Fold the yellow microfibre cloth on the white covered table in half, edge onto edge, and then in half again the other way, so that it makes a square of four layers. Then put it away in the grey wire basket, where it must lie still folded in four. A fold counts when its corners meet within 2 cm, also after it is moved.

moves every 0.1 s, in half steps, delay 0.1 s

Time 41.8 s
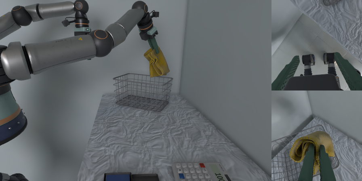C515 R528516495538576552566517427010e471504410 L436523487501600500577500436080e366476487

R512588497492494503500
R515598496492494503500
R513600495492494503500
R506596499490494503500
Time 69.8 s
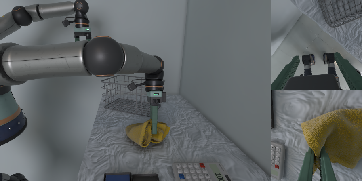C515 R519579400502597475492525596011e483509354 L436523487501600500577500436080e366476487

R501514488502498500500
R500504496
hold
hold
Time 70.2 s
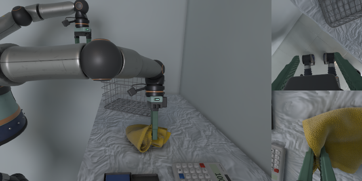C515 R519580398502597476491524597011e483510352 L436523487501600500577500436080e366476487

R500498500500500500540
R500492500500500500540
R500488500500500500540
R500490500500500500538
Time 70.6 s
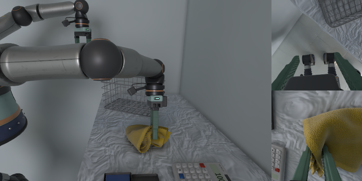C515 R519579398503597476492524597031e483509352 L436523487501600500577500436080e366476487

hold
hold
hold
hold
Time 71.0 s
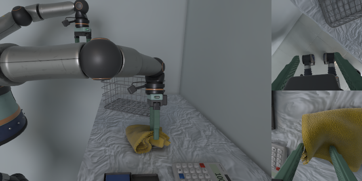C515 R519579398502597476492524597060e483509352 L436523487501600500577500436080e366476487

hold
R500498500
R500484504
R499468508
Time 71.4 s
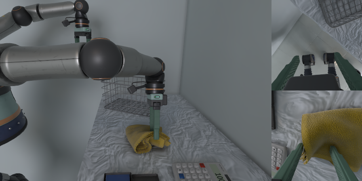C515 R519577399502597476492524597060e483509352 L436523487501600500577500436080e366476487

R499456510
R499450510
R501456510
R499468508
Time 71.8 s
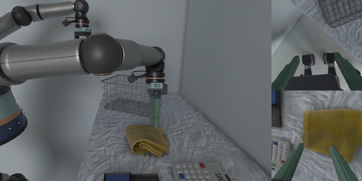C515 R519567401503597476491524597060e483506353 L436523487501600500577500436080e366476487

R500482504
hold
hold
hold
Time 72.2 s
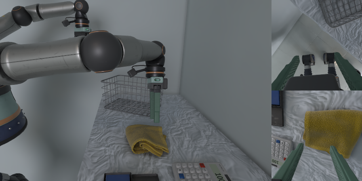C515 R519565401502597476492524597060e483505353 L436523487501600500577500436080e366476487

R500502500502508500500
R500502500504516498497
R502502500508526497500
R502502500510534497495
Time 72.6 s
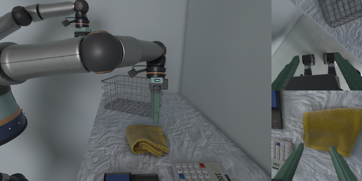C515 R519565401501598479503521598057e482506352 L436523487501600500577500436080e366476487

R502504500513542495500
R504504500515550496497
R504504502517552496500
R504504502517552494497e493500475
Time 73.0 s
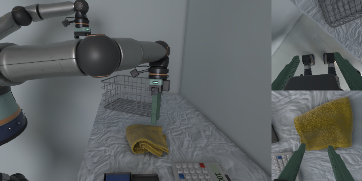C515 R520566402498599490538510592051e482508348 L436523487501600500577500436080e366476487

R504504502515552494500
R506506501513552495500
R510512501506552501500
R514516500500554504496
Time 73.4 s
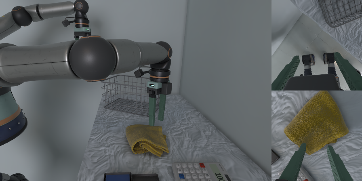C515 R521568402499600499571501571048e480508344 L436523487501600500577500436080e366476487

R516516502497554506500
R514516502497554506500
R514516502497554506500
R514516500497552506497
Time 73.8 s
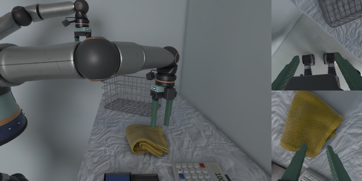C515 R524571402493600499593507536044e482509349 L436523487501600500577500436080e366476487

R512514501498544504500
R510512501498538504500
R508508501498528504500
R506506501498518502500
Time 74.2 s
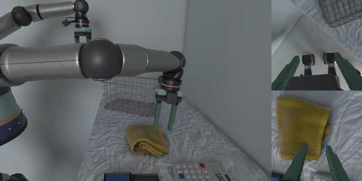C515 R527574402490599499599510508041e483509352 L436523487501600500577500436080e366476487

hold
R500500500500502500500
hold
hold
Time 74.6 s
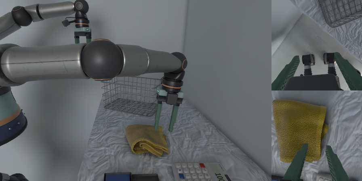C515 R527574403489599499599511504041e483510353 L436523487501600500577500436080e366476487

R501512490500498504497
R502524480501496510500
R501534474500494514500
R501536472498494514500
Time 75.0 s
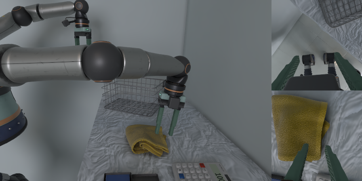C515 R527579399483599499598517506038e483511354 L436523487501600500577500436080e366476487

R500532480499496510500
R501526488499498506500
R500522496500498502497
R500520500
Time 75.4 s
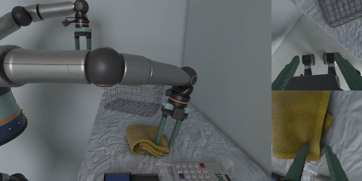C515 R527585396478597498597522508035e484514356 L436523487501600500577500436080e366476487

R496512500500500500492
R494504499500500500485
R494502497
R494502497500500500490e497492492
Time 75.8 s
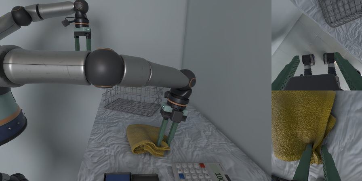C515 R526586396477597498597523509020e484514355 L436523487501600500577500436080e366476487

R492502497500500500490
R494502499500500498493
R494502499500500500494
R492502499
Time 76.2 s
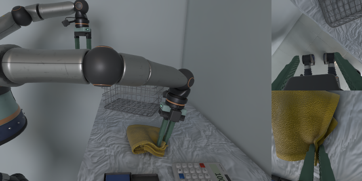C515 R525585396478597498597522509008e483513353 L436523487501600500577500436080e366476487

hold
hold
hold
hold
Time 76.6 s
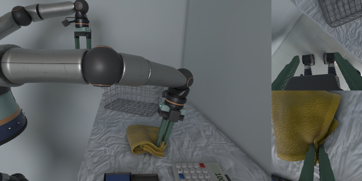C515 R524585396478597498597523509008e483513353 L436523487501600500577500436080e366476487

hold
R502488498
R508472499
R516462500
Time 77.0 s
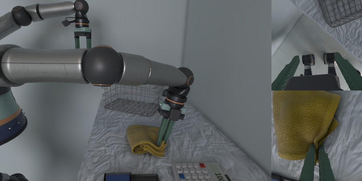C515 R525582396477597498597523509007e483512353 L436523487501600500577500436080e366476487

R524460501
R536476500
R544496499498500500500
R540514498
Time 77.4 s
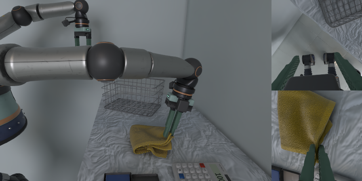C515 R532577395477597498597523509007e485512361 L436523487501600500577500436080e366476487

R532522500
R526524499
R520522498
R512514499500500498500
